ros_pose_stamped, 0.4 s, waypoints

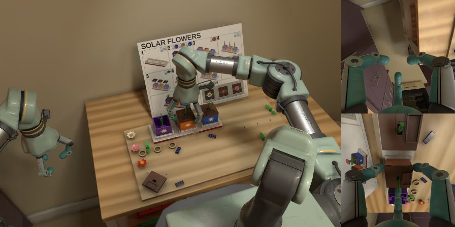R 563 -65 80, -1 1 -100, -87 49 2, 71, tips 0 -43 146, 38 22 147, -37 21 146. L 447 387 146, 0 -1 -100, 30 -95 1, 42, tips 0 29 133, 25 -14 133, -25 -14 133. Base. Camera -115 177 847, 66 -18 -73, -29 -96 -3
right_pose: {position: {x: 0.5632, y: -0.0650, z: 0.0803}, orientation: {x: 0.505, y: -0.863, z: -0.009, w: 0.003}}
right_gripper: {position: 0.0707}
right_thumb: {thumb_x: 0.0000, thumb_y: -0.0434, thumb_z: 0.1464}
right_index: {index_x: 0.0381, index_y: 0.0222, index_z: 0.1465}
right_middle: {middle_x: -0.0369, middle_y: 0.0212, middle_z: 0.1465}
left_pose: {position: {x: 0.4470, y: 0.3871, z: 0.1462}, orientation: {x: 0.988, y: 0.154, z: 0.000, w: 0.003}}
left_gripper: {position: 0.0417}
left_thumb: {thumb_x: 0.0000, thumb_y: 0.0288, thumb_z: 0.1325}
left_index: {index_x: 0.0250, index_y: -0.0143, index_z: 0.1329}
left_middle: {middle_x: -0.0251, middle_y: -0.0144, middle_z: 0.1329}
base: {forward: 0.0000, left: 0.0000, turn_left: 0.000}

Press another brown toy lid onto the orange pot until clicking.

right_pose: {position: {x: 0.5636, y: -0.0653, z: 0.0951}, orientation: {x: 0.501, y: -0.865, z: -0.008, w: 0.003}}
right_gripper: {position: 0.0662}
right_thumb: {thumb_x: 0.0000, thumb_y: -0.0395, thumb_z: 0.1415}
right_index: {index_x: 0.0341, index_y: 0.0202, index_z: 0.1416}
right_middle: {middle_x: -0.0344, middle_y: 0.0195, middle_z: 0.1415}
left_pose: {position: {x: 0.4471, y: 0.3873, z: 0.1461}, orientation: {x: 0.988, y: 0.154, z: 0.000, w: 0.002}}
left_gripper: {position: 0.0419}
left_thumb: {thumb_x: 0.0000, thumb_y: 0.0291, thumb_z: 0.1333}
left_index: {index_x: 0.0255, index_y: -0.0148, index_z: 0.1329}
left_middle: {middle_x: -0.0256, middle_y: -0.0148, middle_z: 0.1328}
base: {forward: 0.0001, left: -0.0001, turn_left: 0.000}
